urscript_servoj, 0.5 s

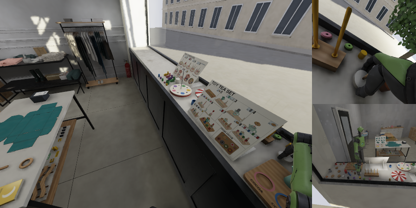R joints 45 34 50 -71 41, 615 -553 19, 0 0 -100, 50 -86 0, 54, tips 15 9 125, 24 78 126, 6 80 126, -10 40 66. Torso joints 749. Base. Camera 130 29 599, 73 26 -63, 34 -94 0
servoj([0.7769, 0.5870, 0.8802, -1.2343, 0.7135])
rq_move(111)
set_thumb([0.015, 0.009, 0.125])
set_index([0.024, 0.078, 0.126])
set_middle([0.006, 0.080, 0.126])
set_ring([-0.010, 0.040, 0.066])
set_torso([0.749])
set_base([0.000, 0.000, 0.0000])

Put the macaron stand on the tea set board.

servoj([0.7782, 0.5941, 0.9222, -1.2749, 0.7166])
rq_move(159)
set_thumb([0.015, 0.026, 0.123])
set_index([0.024, 0.071, 0.125])
set_middle([0.006, 0.071, 0.123])
set_ring([-0.010, 0.041, 0.061])
set_base([0.000, 0.000, -0.0001])
